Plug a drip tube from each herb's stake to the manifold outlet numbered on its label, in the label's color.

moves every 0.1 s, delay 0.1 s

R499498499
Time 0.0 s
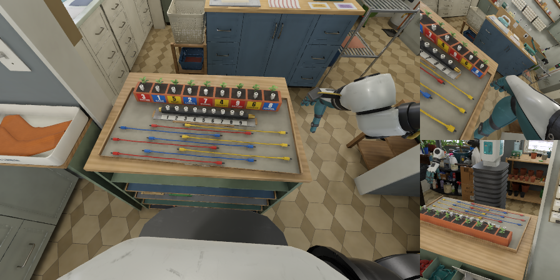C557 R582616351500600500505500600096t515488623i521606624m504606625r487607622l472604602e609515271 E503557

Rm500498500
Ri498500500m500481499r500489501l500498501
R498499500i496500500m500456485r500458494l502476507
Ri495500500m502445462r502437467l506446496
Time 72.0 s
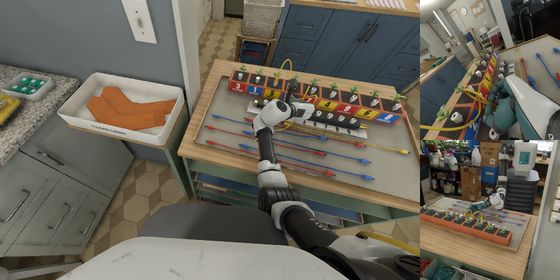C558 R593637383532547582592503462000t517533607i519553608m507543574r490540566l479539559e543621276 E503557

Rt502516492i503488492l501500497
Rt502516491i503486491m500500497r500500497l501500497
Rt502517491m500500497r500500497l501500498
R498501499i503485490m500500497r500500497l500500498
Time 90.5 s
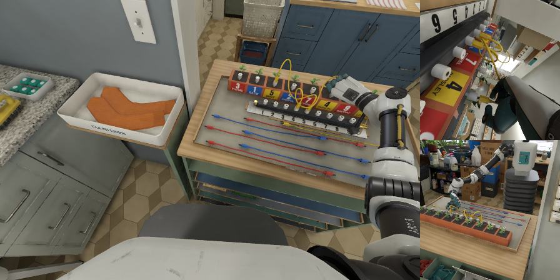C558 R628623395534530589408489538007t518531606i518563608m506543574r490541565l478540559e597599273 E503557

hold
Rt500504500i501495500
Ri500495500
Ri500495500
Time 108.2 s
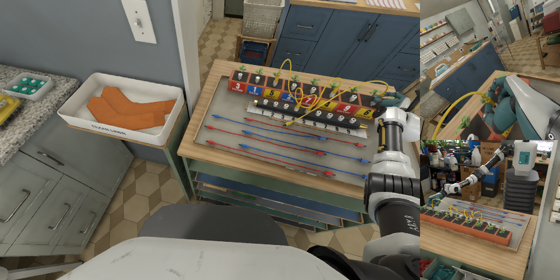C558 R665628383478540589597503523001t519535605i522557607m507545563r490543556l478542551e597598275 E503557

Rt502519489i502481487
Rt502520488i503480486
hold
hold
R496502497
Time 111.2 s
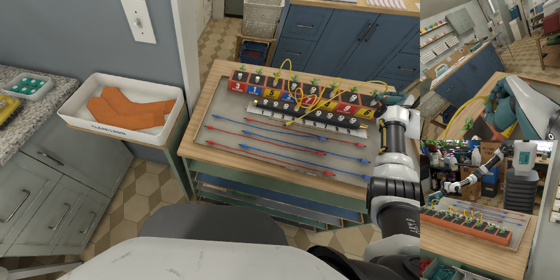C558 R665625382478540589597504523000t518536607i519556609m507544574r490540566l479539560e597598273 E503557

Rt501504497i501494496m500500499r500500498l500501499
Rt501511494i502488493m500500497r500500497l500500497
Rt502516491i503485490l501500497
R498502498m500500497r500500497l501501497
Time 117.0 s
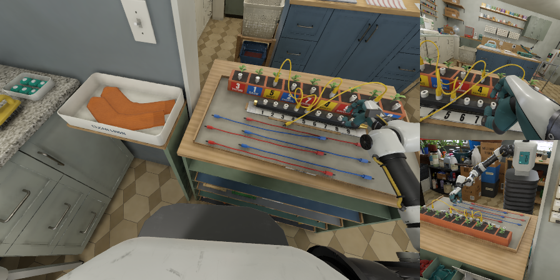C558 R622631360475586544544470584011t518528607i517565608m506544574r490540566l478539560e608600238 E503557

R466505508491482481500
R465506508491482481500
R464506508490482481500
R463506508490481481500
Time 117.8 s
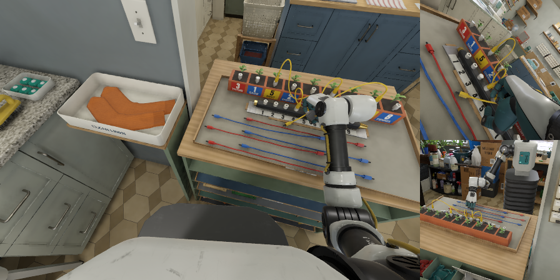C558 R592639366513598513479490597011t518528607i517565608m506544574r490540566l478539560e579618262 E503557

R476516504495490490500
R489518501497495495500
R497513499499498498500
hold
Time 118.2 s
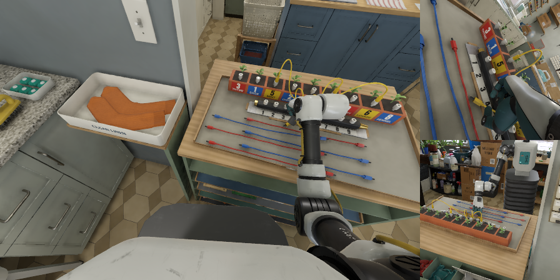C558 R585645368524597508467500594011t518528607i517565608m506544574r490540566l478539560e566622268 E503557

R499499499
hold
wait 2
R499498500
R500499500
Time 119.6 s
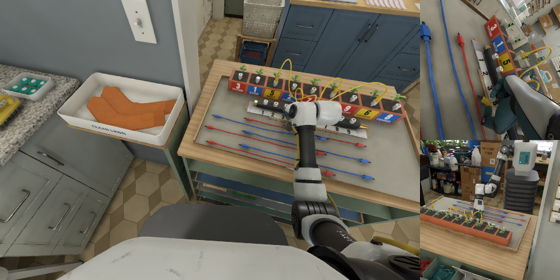C558 R584652367524597509466500594011t518528607i517565608m506544574r490540566l478539560e563623267 E503557

R499505499
R499502499
hold
hold
Rt500505500i501495501
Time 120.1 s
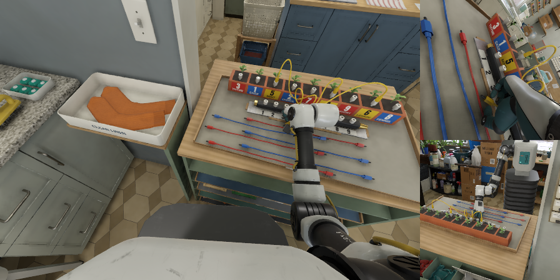C558 R584654367525596509465500594011t518528607i518565607m506544574r490540566l478539560e563623266 E503557

hold
hold
Ri500495500
Rt500501500i500495500
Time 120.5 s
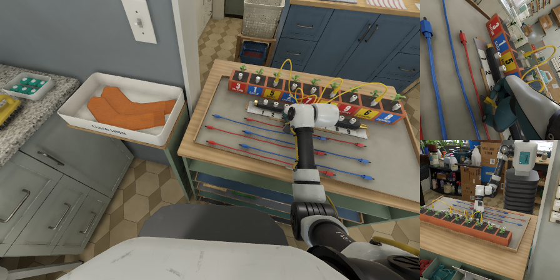C558 R584654367525596509465500594004t518533607i518561608m506544574r490540566l478539560e563623266 E503557

Rt500498500i500499500
Rt500502498i500497498m500500499r500500499l501500499
Rm500500498r500500498l501500498
R499497498t500504498i501496498m500500497r500500497
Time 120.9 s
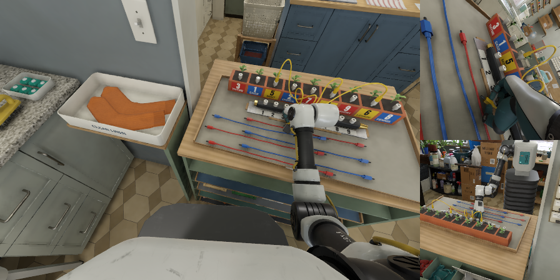C558 R584655367525596509465500594003t518533606i518558607m506544574r490540566l479539559e563623266 E503557

R499491498r500501498l500501498
R498487496500503500500i501495499m500500498r500501498
R496485490500507500500t501504498i501495498m500500497r500501498l500501498
R493489483500511500500t501505498i501494498m500500497r500500497l500500498
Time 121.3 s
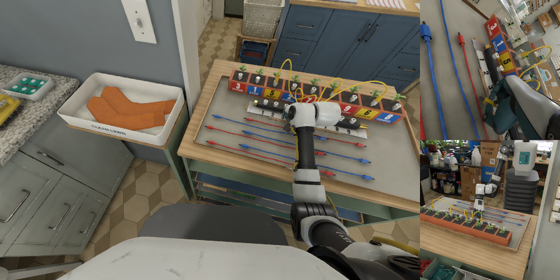C558 R583651366525597508469500595002t518534606i519558608m506544571r490541563l479540557e563623266 E503557

R492494478500514500500t501507497i501493497m500500497r500500497l500500498
R492498475500515500500m500500497l500501498
R492499475500516500500i501493496m500500497r500501497l501501498
R493501478500514500500t500509496i501491495m500500497l501501498
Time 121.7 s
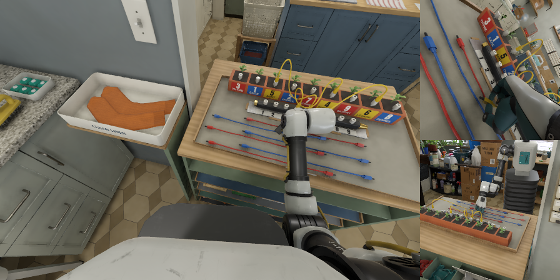C558 R581650356526597503489500599002t518534606i519557608m506544567r490541560l478541554e557627259 E503557

R494505483500510499500r500501498l500501498
R496508490500506499500m500501498r500501498
R497509496t501508496i502493496l500500499
R499508499r500501499l500500499
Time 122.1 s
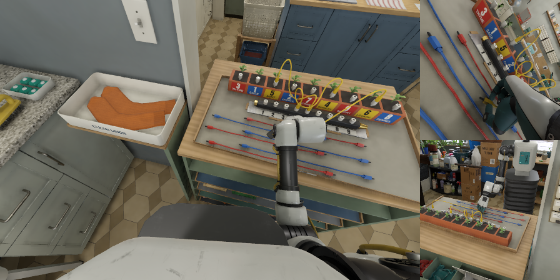C558 R579652350526596500503500600002t518534607i518557608m506544564r490542557l478542552e551630253 E503557

Rm500500499
R499500499i501492496
Rt501510496i501490495
Rt501512495i501489494
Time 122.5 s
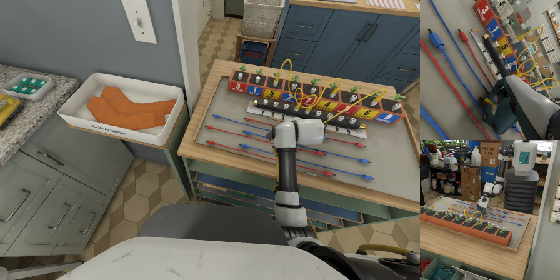C558 R579654350526596500503500600002t518534606i520557608m506545563r490543556l478542551e551630253 E503557

Rt502513494i502488493
Rt501507497i501493497
R499500500t501500500i501500500
Rt500498500i501502500
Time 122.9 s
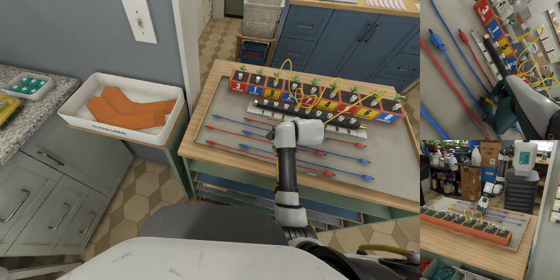C558 R579654350526596500503500600002t517534607i519557608m506545563r490543556l478542551e551630252 E503557

Rt500495500i500504500
Rt500493500i499508500m500499503r500499502l500499501
Rt500497500i499507500m500499506r500498504l500500503
Ri499504500l500499503
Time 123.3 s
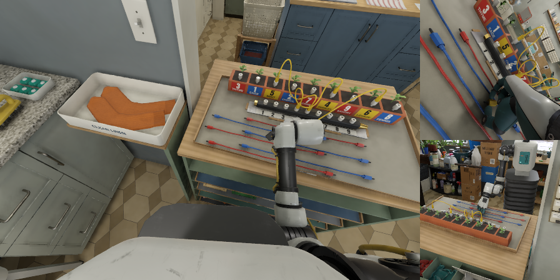C558 R579654350526596499502500600011t517528607i519563608m506544564r490542557l478541552e550630252 E503557

Rm500500506r500497504l501497504
R499497500m500500506r500499505l501498505
R499495500l500500503
R499491500r500501503l500501503
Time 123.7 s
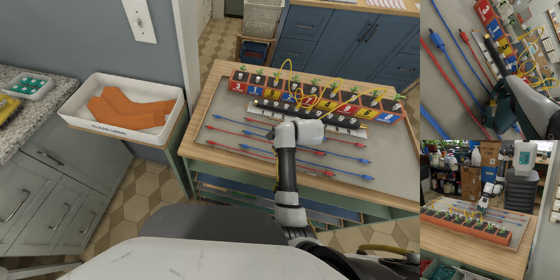C558 R579654350526596499502500600011t517529607i518566608m506543572r490539563l479539557e550630252 E503557

R499486499m500500501l500500502
R499483499r500500501
R499482500
R499485500
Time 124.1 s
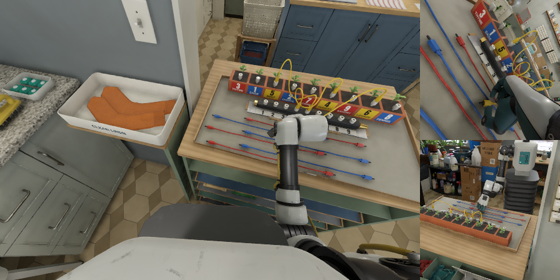C558 R579648350526596500502500600011t517529607i518566608m506543574r490540565l478539560e551630254 E503557

R499492499
hold
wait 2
R499498500
R501499501498497505500
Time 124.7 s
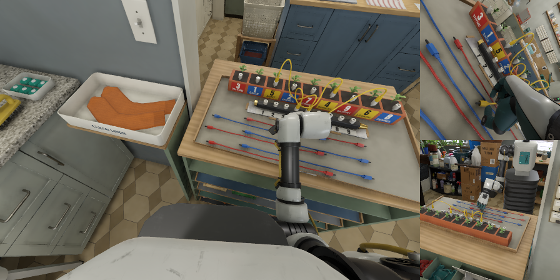C558 R579646350526596500502500600011t517529607i518566608m506543574r490540566l478539560e551629255 E503557

R504500502496491514500
R506501503495487520500
R506501502494486522500
R505500502493486523500
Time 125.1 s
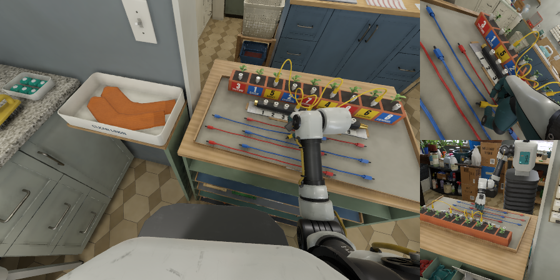C558 R580647351506600496488505599011t517529607i518566608m506543574r490540566l478539560e566626256 E503557

R504500502493485523500
R504500502494485523500
R505500503494486523500
R504499502496490518500
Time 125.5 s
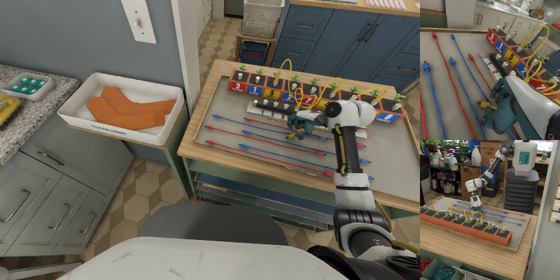C558 R581648351475595483464507593011t517529607i518566608m506543574r490540566l478539560e585616260 E503557

R502498501
R500498499500499502500
hold
hold
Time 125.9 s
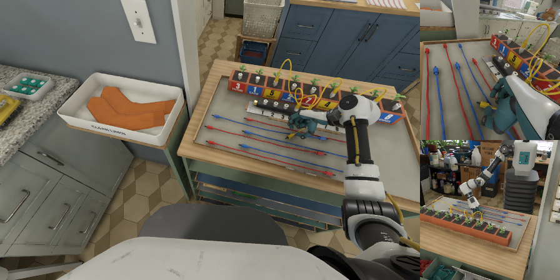C558 R581648352465591478457505590011t517529607i518566608m506543574r490540566l478539560e588612265 E503557

R497506497499500500500
R495513495499499500500
R496514495
R498510497
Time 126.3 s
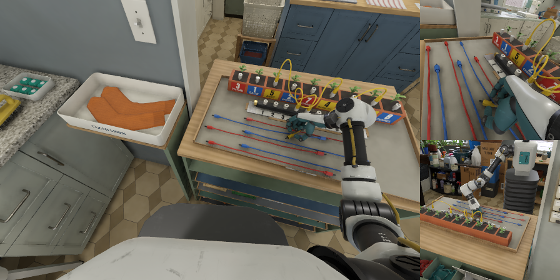C558 R580651350465591477456506590011t517529607i518566608m506543574r490540566l478539560e587612265 E503557

R498508499
R498505499
R499502499
R499500499i499500500
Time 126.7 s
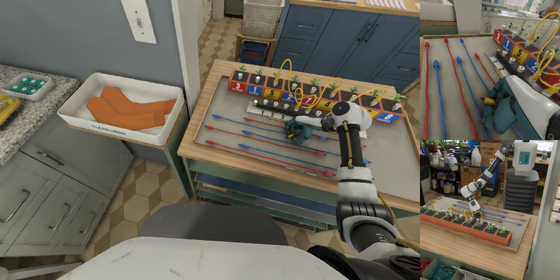C558 R580655350465591477456506590011t517529607i518565608m506543574r490540566l478539560e586613264 E503557

hold
hold
Rt500505500i500496501
hold
Ri500495500
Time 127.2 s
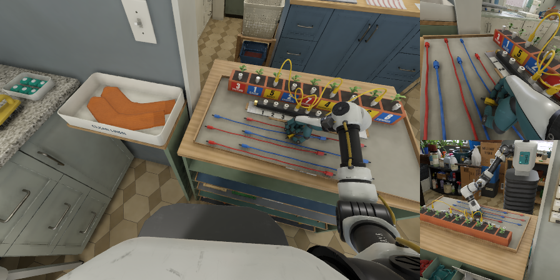C558 R580655351465591478456505590008t517531607i518564608m506543574r490540566l478539560e586614264 E503557

Ri500500499
Rt500501500
Rt500501500
Rt500499499i500497499
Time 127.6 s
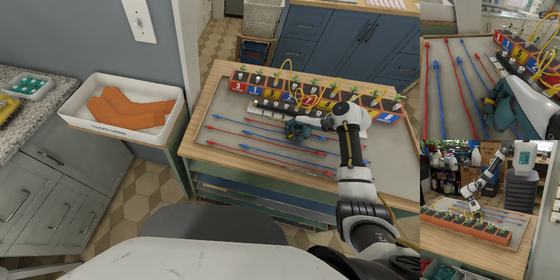C558 R580655351465591478456505590005t517534607i518564607m506543574r490540566l478539560e586613264 E503557

R500500498t501506495i502490496m500500498r500501498l501500498
Rt500503500i500500501m500500501r500500501l501500500
Rt500500501m500500501
Rt501506498i501494498m500500499r499500500l500500499
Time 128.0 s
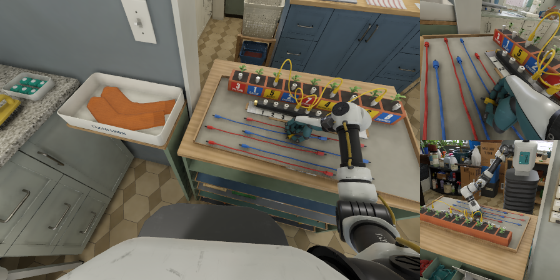C558 R580655350465591477456505590002t518535605i519561606m506543573r490540565l479539559e586614264 E503557

Rt502513492i502487493m500500497r500500497l500500497
R499499499t501511493i502487494m500500497
R499496499t501512493m500500497r500500497l500500497
R500492498i502487494m500500497r500500497
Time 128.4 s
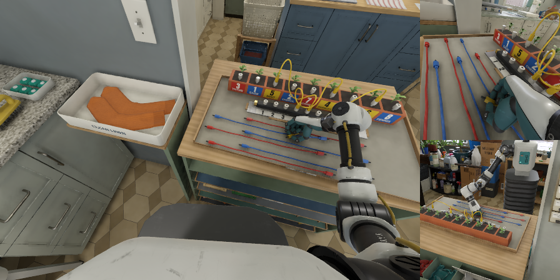C558 R580655350465591477456505590000t518537605i518561606m506543571r490540563l479539557e586614264 E503557

R499489499t502513492i503487493m500500497l500501498
R498488499i503486493m500500497r500501498
R499487500
R499486499t502514491i500485491m500501498r500501498l500501498
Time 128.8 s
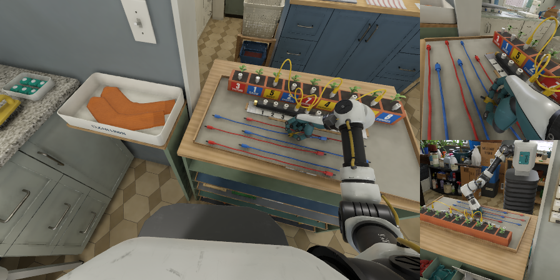C558 R580651350465591477456506590000t518537606i524560607m506543567r490540560l479540554e587613264 E503557

R499486499t503515490i497486491m500501498
R499488499
R499492500t503517489i503484490r499501499
hold
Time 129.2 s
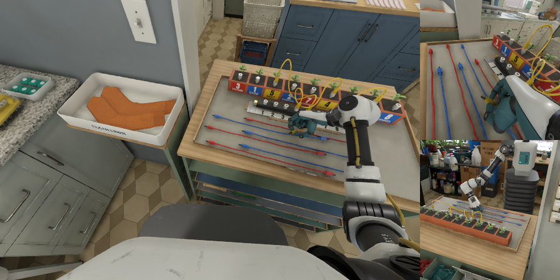C558 R580646350465591477456506590001t517536606i518560607m506544565r490541559l478541553e589612264 E503557

Rt504518488i504483489m500500499r500501499
hold
hold
Rt504520487i504482488m500500499r500501498l500501499
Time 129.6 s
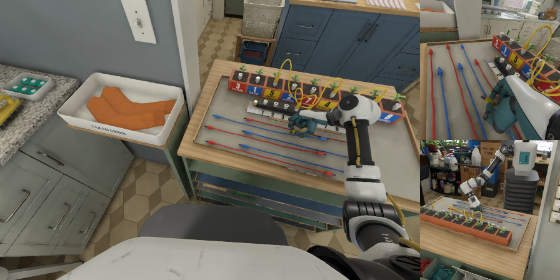C558 R580646350465591477456506590000t517537606i518560607m506544564r490542558l478541552e589612264 E503557

hold
hold
hold
hold
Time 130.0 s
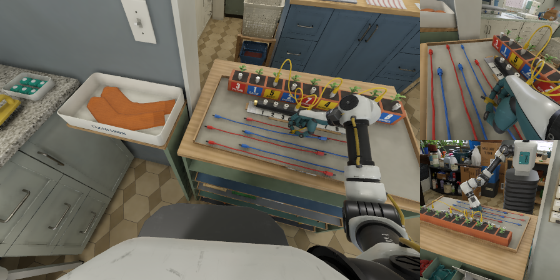C558 R580646350465591477456506590000t517537606i518560607m506544564r490543556l478542551e589612264 E503557

hold
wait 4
R502500498
R506503496500498500500
R509505495500492500500
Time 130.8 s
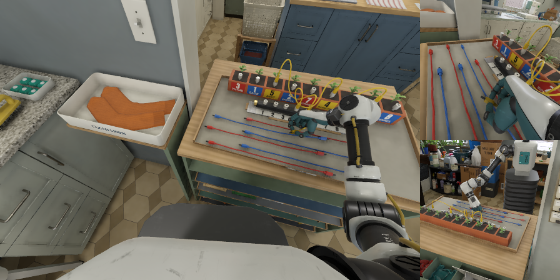C558 R581647350465591477456506590000t517537606i518560607m506544563r490543556l478542551e589612264 E503557

R511506496500486500500
R511506496500483500500
R510506495500482500500
R508507496500483500500
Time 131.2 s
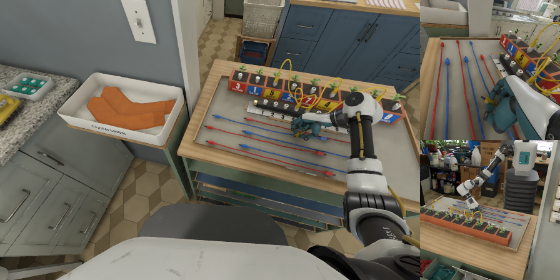C558 R586650348469591471441506580000t517537606i518560607m506544563r490543556l478542551e589609270 E503557

R505507497500487499500
R502506497500493499500
R500506498500497500500
hold
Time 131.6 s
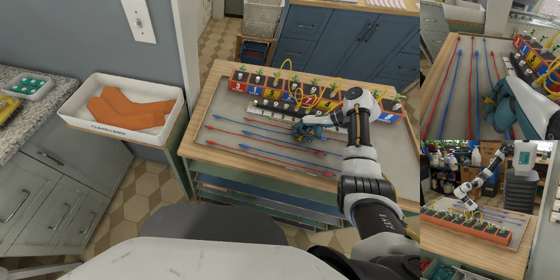C558 R589654347475591466427506568000t517537606i518560607m506544563r490543556l478542551e586605277 E503557

hold
hold
hold
R499500499t502511494i502490495
Rt499500500i500499500
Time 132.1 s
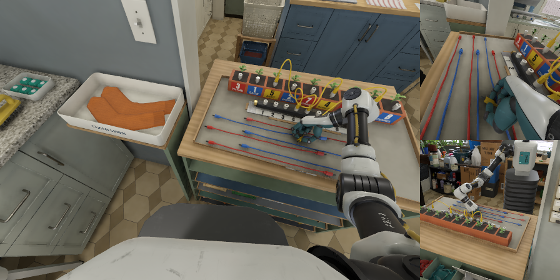C558 R589655347476591466426505567000t517537606i518560607m506544563r490543556l478542551e586605278 E503557

Rt500498500i500502500
Rt500496500i499504499
hold
Ri500502500
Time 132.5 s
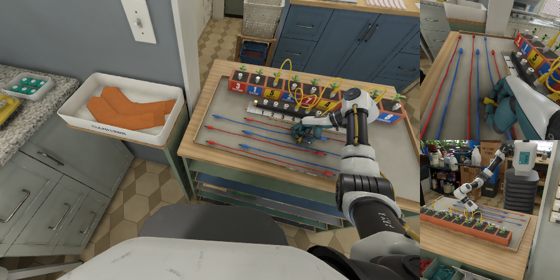C558 R589655347475591465426506567004t517534606i518562607m506544563r490543556l478542551e586605278 E503557

Rt500498500i500501501m500499504r500498504l500499501
Rm500500506r500499504l501497503
R499499499t500498501m500500506r500497504l501497504
R499501499m500500506r500499505l501499505
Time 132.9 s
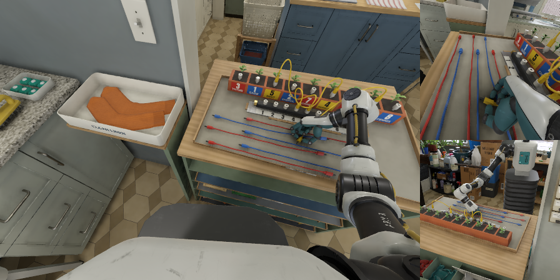C558 R589655347475591465426505567007t517532606i518563608m506544567r490541559l478541553e586605278 E503557

R499502499m500500505r500499505l500500504
Rr500501503
Rr500500502l500500502
Ri499500501r500500502
hold
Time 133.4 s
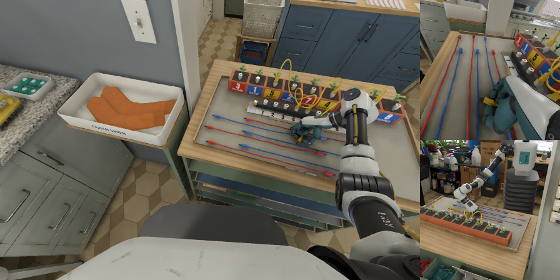C558 R589656347475591466426505567008t517530607i518563607m506544574r490540565l478539559e586605279 E503557

Rt500505500i500496501
R499500498500500499500i500495500
hold
Rt500501499i501494499
Rt501505496i502491495m500500499r500500499
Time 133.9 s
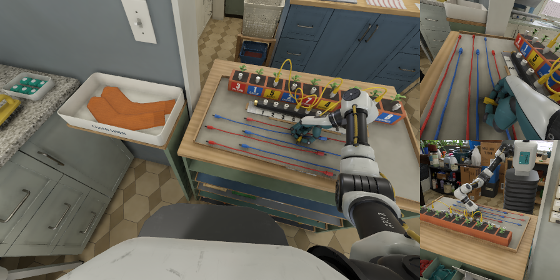C558 R589656347476591467426505567004t517534607i518561609m507544574r490540566l479539559e586605278 E503557

Rt502514491i503484490m500500497r500500497l500500498
Rt503521486i505479485l501500497
Rt503521487i503480487m500500497r500500497
R499497499m500500497r500500497l501501498
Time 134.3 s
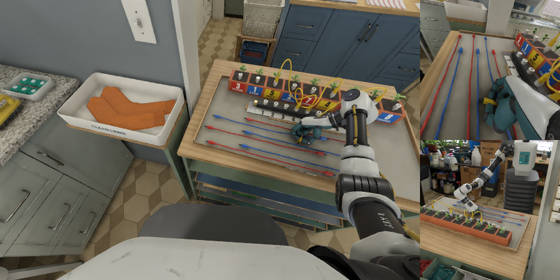C558 R589656347476591466426505567001t517535606i521557606m507544571r490540564l479539557e586605278 E503557

R499494499t503519488i503482489m500500497l501501498
R499490499t503517489i504483490m500500497r500500497l500500498
R499488499t502513492i503487493m500500497l500500498
R499487499t502509495i502490496m500500497r500500497l500500498
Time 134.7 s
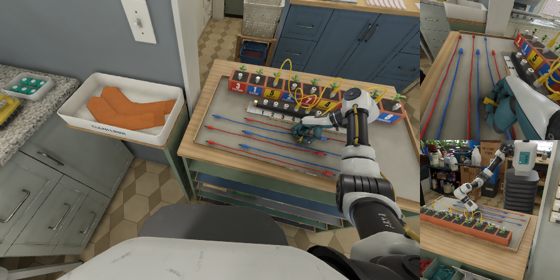C558 R589654347476591466426505567000t517535606i519558607m507544568r491540561l479540555e586605277 E503557

R498486499m500500497l500501498
R498486499m500500497r499501497l500501498
R499487499
R499490499t501511494i501490494m500501499l500501499
